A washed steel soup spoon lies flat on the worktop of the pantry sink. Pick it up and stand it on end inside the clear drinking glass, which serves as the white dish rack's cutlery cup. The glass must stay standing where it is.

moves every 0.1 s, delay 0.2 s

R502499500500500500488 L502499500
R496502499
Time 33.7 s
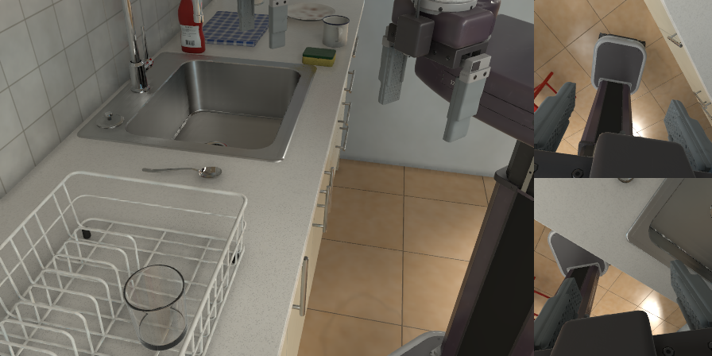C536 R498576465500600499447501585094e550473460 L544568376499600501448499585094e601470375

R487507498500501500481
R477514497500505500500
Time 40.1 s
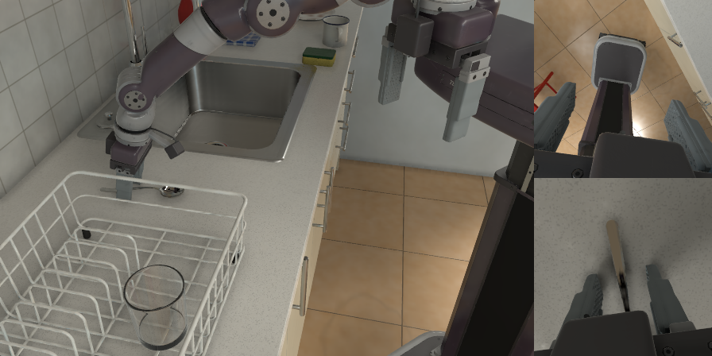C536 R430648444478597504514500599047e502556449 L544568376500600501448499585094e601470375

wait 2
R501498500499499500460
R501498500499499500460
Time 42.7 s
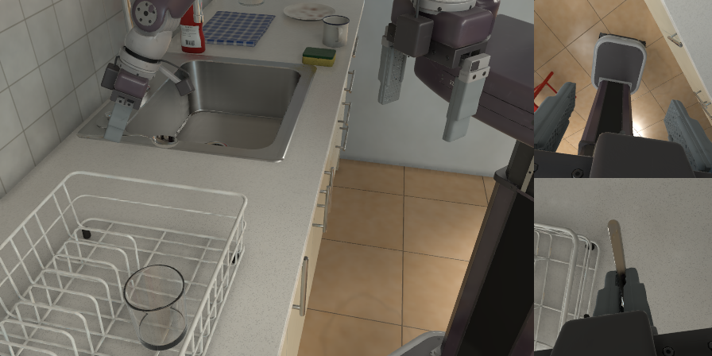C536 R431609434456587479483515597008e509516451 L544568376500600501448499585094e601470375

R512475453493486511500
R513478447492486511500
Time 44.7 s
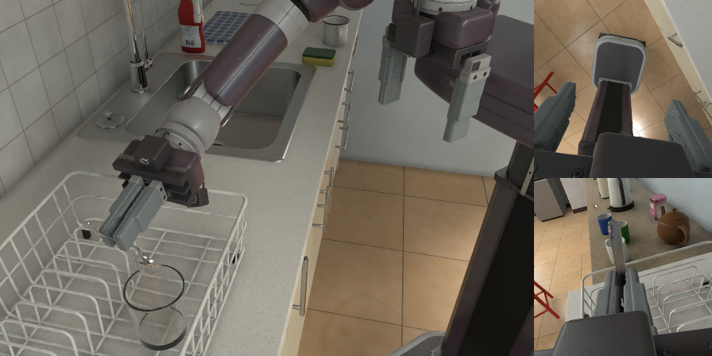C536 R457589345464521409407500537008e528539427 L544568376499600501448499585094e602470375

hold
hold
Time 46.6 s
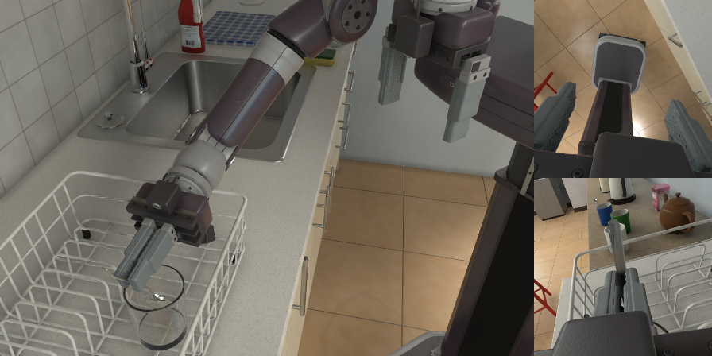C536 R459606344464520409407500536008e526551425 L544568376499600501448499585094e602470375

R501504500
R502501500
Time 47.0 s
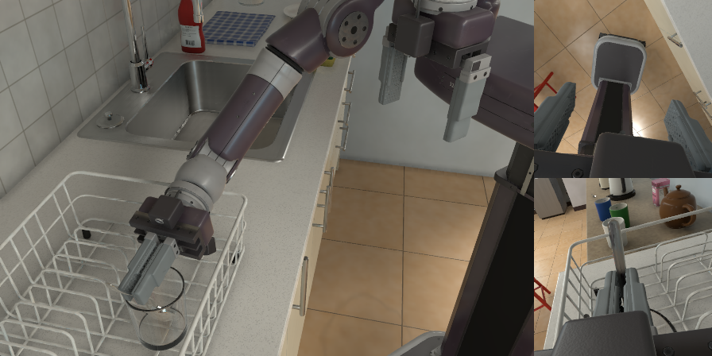C536 R458611344464520409407500536008e525555425 L544568376499600501448499585094e602470375

hold
R501500501
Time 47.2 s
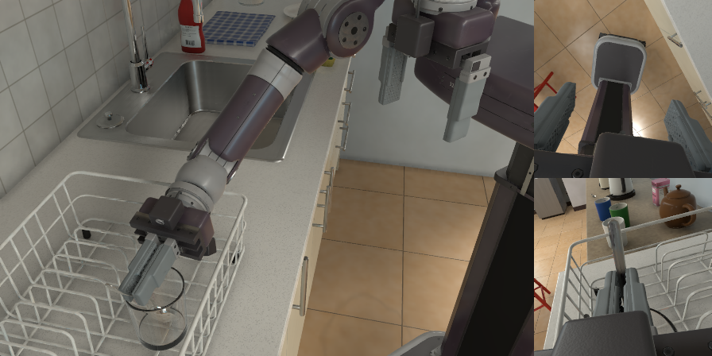C536 R459611344464520409407500536008e525555425 L544568376499600501448499585094e602470375

R500501501
R501502501
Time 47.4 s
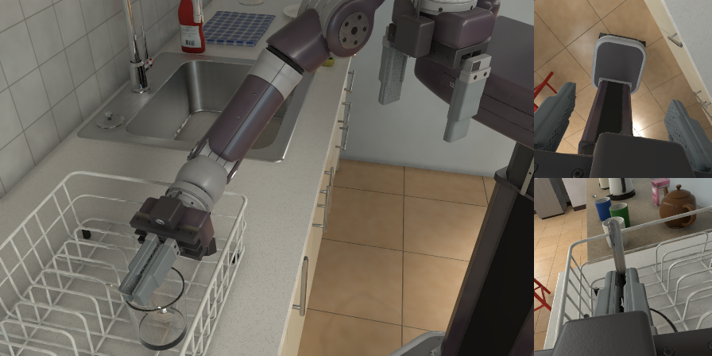C536 R459611344464520409407500536008e525555425 L544568376499600501448499585094e602470375

R501502501
R501502500
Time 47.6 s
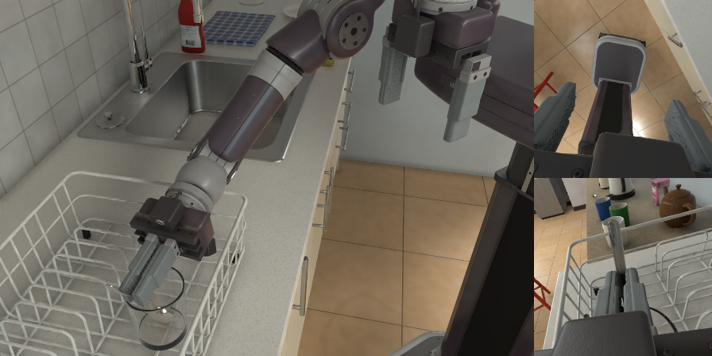C536 R458611344464520409407500536008e525556425 L544568376499600501448499585094e602470375

R501502500
R502502500501500500500
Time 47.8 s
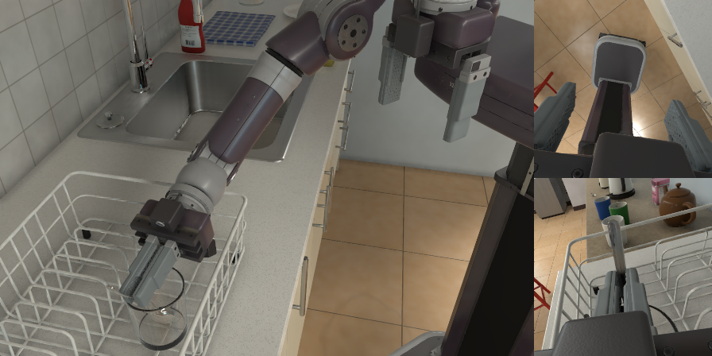C536 R458612345464520409407500536008e525556425 L544568376499600501448499585094e602470375

R502502500
R501502500
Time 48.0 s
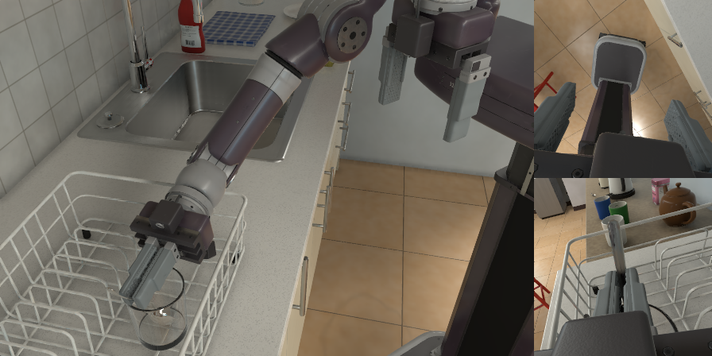C536 R458613345464520409407500536008e525557425 L544568376499600501448499585094e602470375

R501502501
R501503501
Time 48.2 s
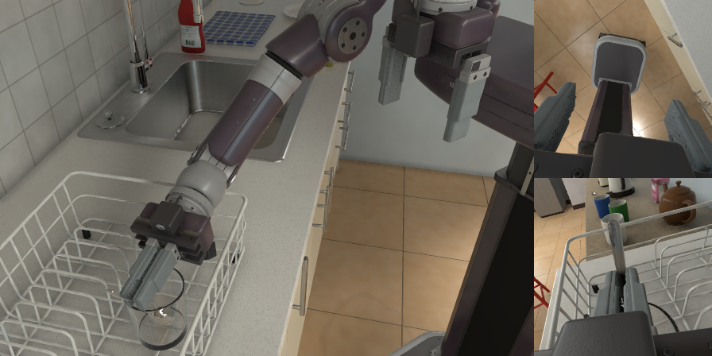C536 R459613344464521409407500536008e525557425 L544568376499600501448499585094e602470375

R501498500
hold
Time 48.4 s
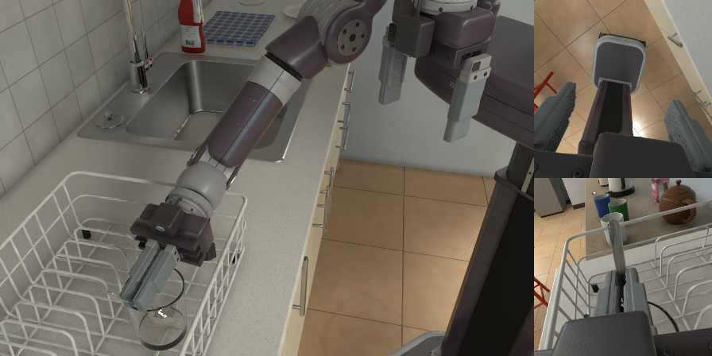C536 R458614344464521409407500536008e525558425 L544568376499600501448499585094e602470375

hold
hold
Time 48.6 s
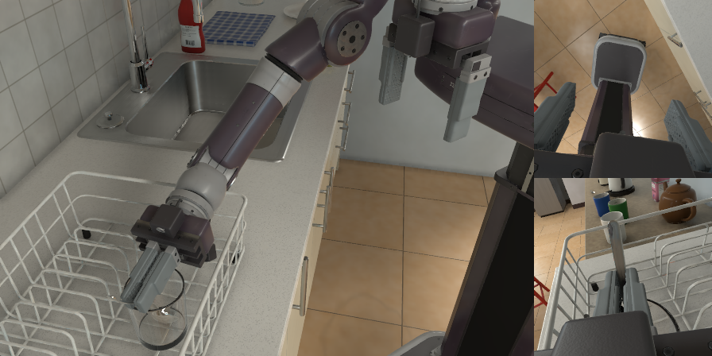C536 R458614345464521409407500536008e525558425 L544568376499600501448499585094e602470375

hold
hold
R502499501
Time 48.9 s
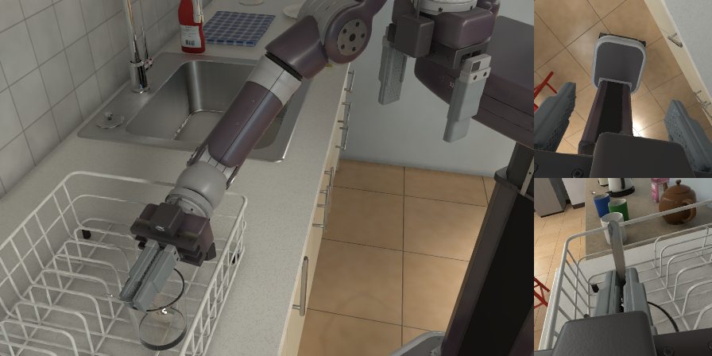C536 R458614344464521409407500536008e525558425 L544568376499600501448499585094e602470375

R502499501500500500530
hold
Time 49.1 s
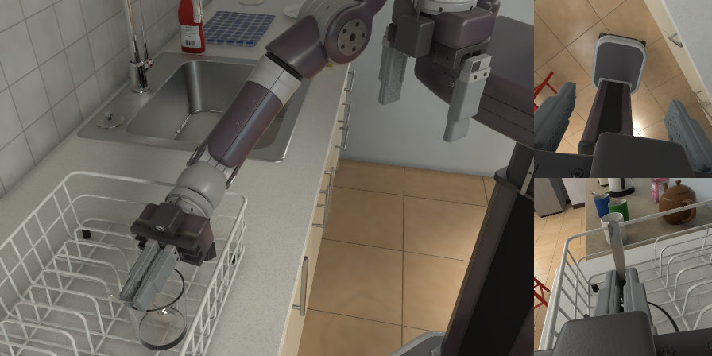C536 R458614344464521409407500536008e525558425 L544568376499600501448499585094e602470375

hold
hold
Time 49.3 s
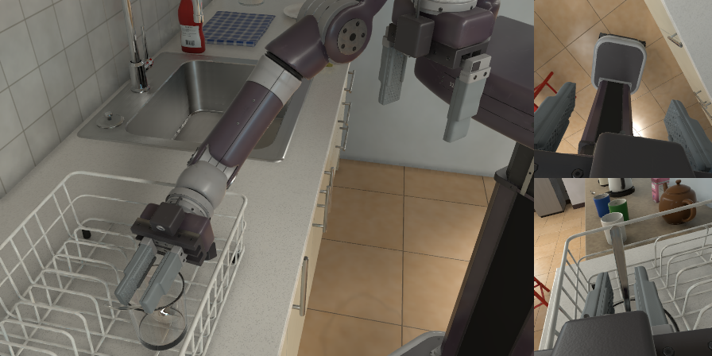C536 R458614345464521409407500536038e525557425 L544568376499600501448499585094e602470375

R501497500500500500509
R502490502
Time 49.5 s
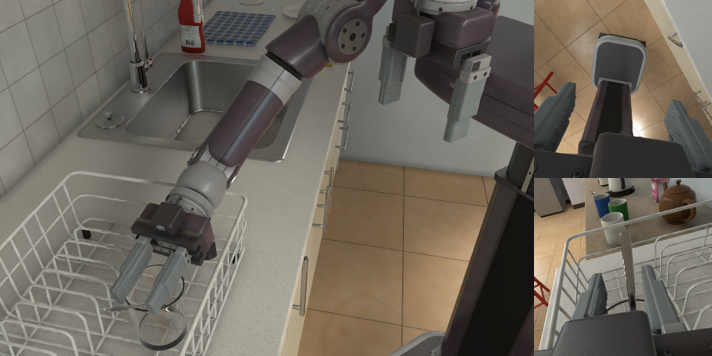C536 R459614345464521409407500536038e525557425 L544568376499600501448499585094e602470375

R503481505500500500519
R505471510
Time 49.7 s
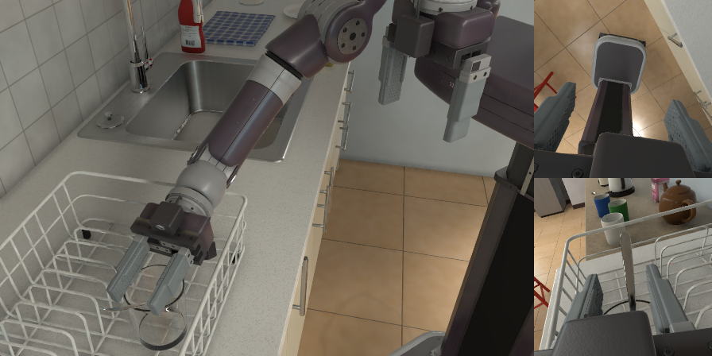C536 R458613345464521409407500536047e525557425 L544568376499600501448499585094e602470375

R507464515500500500528
R509461521
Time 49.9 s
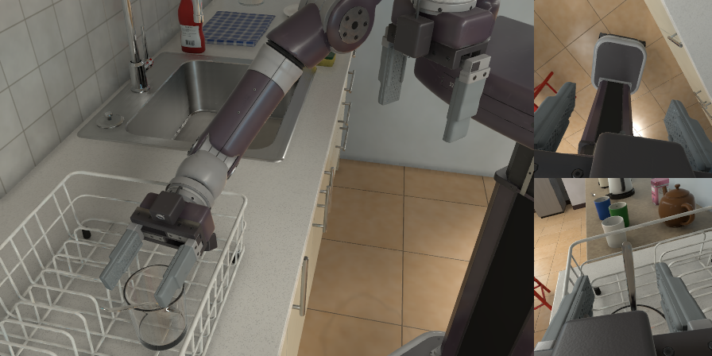C536 R459609346464521409407500537066e526554425 L544568376500600501448499585094e602470375

R511462525
R511468525
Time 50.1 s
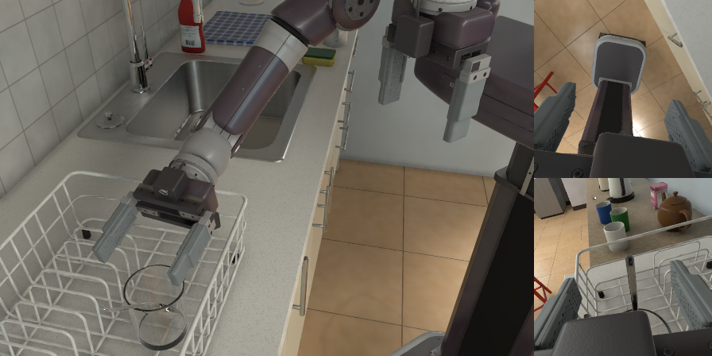C536 R461601350464521409407500537094e527546428 L544568376500600501448499585094e602470375

R510475523
R508482519
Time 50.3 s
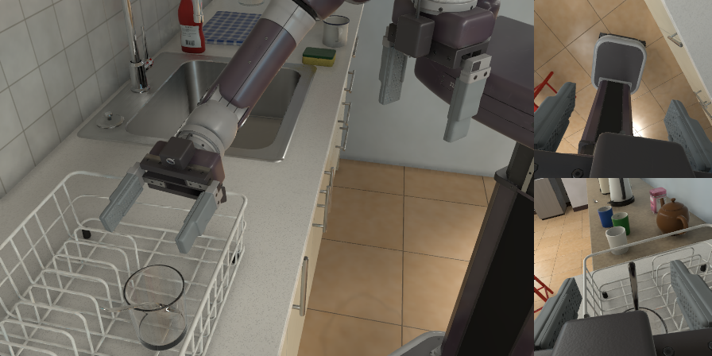C536 R463593356464521409407500537094e530538431 L544568376500600501448499585094e602470375

R506488514
R504493508
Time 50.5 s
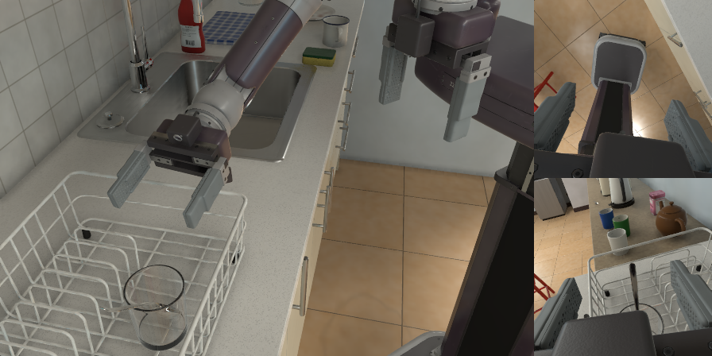C536 R465588360464521409407500537094e533532435 L544568376500600501448499585094e602470375

hold
hold
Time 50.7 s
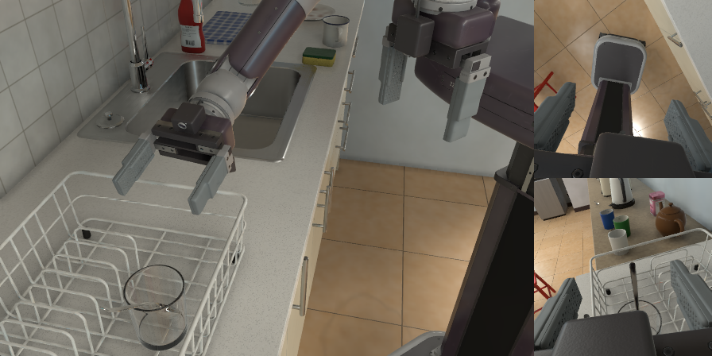C536 R466586363464521409407500537094e534529437 L544568376500600501448499585094e602470375

hold
hold
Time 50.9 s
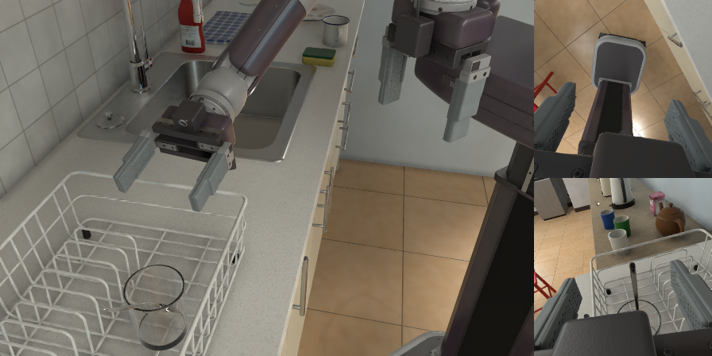C536 R466586363464521409407500537094e535529437 L544568376499600501448499585094e602470375

hold
R501499500
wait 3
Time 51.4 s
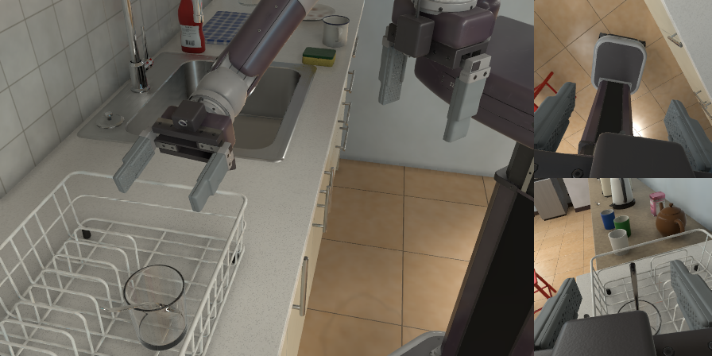C536 R466586363464521409407500537094e535529437 L544568376499600501448499585094e602470375

hold
hold
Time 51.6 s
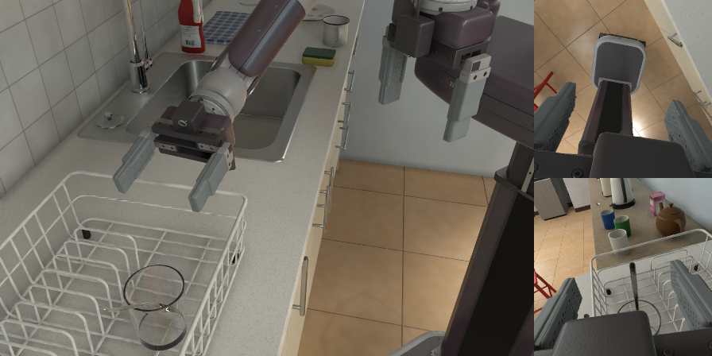C536 R466586363464521409407500537094e534529437 L544568376499600501448499585094e602470375

hold
hold
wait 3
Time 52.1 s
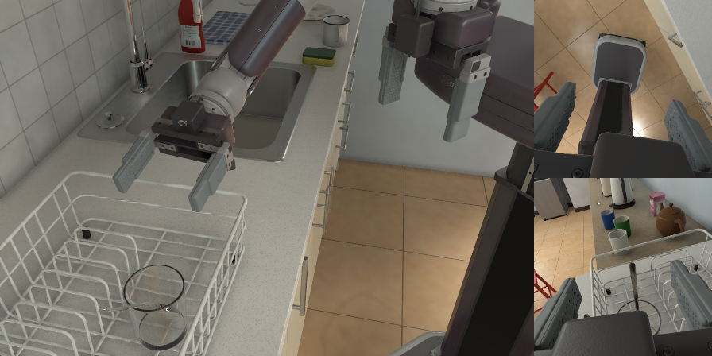C536 R466586363464521409407500537094e534529437 L544568376499600501448499585094e602470375

done
